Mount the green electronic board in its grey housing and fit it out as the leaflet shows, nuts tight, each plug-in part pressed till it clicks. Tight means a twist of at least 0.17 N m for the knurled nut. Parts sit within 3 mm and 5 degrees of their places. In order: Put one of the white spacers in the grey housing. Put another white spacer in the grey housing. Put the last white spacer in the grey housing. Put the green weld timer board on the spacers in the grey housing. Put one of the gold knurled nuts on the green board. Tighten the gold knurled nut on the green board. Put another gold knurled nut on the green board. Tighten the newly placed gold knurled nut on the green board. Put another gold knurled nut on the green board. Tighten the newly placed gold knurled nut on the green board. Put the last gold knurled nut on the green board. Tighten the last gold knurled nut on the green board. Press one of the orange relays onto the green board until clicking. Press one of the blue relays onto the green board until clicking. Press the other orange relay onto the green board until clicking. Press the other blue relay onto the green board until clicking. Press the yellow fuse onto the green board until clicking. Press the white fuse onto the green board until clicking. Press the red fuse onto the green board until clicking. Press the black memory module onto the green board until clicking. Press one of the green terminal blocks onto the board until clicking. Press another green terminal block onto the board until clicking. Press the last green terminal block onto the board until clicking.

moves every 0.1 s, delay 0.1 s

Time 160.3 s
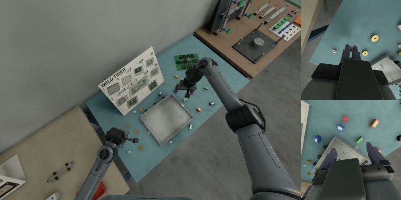C568 R558690340500600501600500496094e588609275 L460700267500600500539500592012e423644184

R529504462e547493476 L529497524500517499500e515510531
R531503460e547487475 L532498526500518499500e518509533
R530503461e544482475 L532499526500518500500
R530504461e541478475 L531500526500519500500
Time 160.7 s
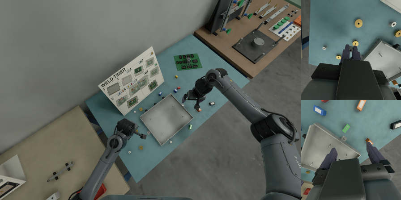C569 R570691323500600500600500496094e608606265 L473699277500600500561500579012e429649198

R530503460e537478473 L531500526500519500500
R530504459e533484469 L531501525500518500500
R530504460 L531502525500518499500
R530504460 L529504524500517499500
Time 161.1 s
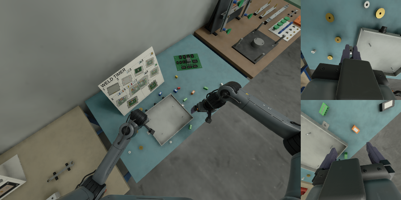C569 R584691302500600500600500497094e626595249 L488698285499600500581501559012e440648208

R530503460 L528505523501516500500
R530503461 L521508518501513500500
R530504460 L514511512500508500500
R529504460 L507508505500504499500
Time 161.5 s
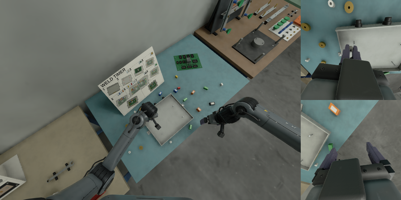C568 R596694287500600500600500496094e636591235 L498702299500600500593500537012e446649225

R528503462 L502503502
R522503470
R515502480
R508501490
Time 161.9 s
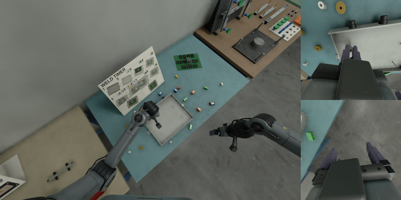C569 R608696271500600500600500496094e642583222 L500704300501600500594499534012e448648227

hold
hold
R500500500
hold
L500501500
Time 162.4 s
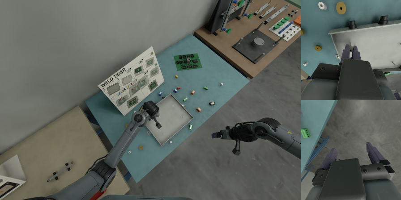C568 R610696269500600500600500496094e642581219 L500704300500600500594500534012e448648227

L500502501
L500502502
hold
hold
